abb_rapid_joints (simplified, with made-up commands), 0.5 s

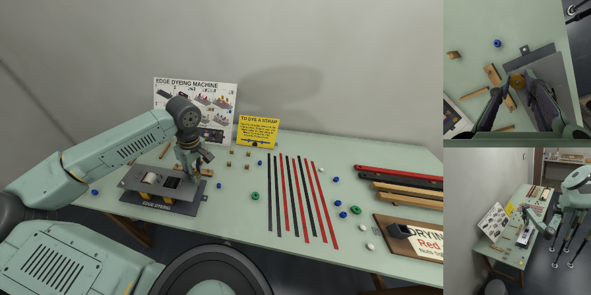R joints -70 96 75 129 75 98 73, 583 31 98, 0 0 -100, -72 70 0, 28. Torso joints 618. Base. Camera 237 -12 551, 71 -11 -70, -15 -99 0
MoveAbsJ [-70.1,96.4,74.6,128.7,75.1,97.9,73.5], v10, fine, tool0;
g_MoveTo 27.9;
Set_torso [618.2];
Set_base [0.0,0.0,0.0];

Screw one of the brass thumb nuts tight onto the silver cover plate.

MoveAbsJ [-70.0,96.6,74.6,128.7,75.0,97.9,136.7], v10, fine, tool0;
g_MoveTo 0.1;
Set_torso [617.2];
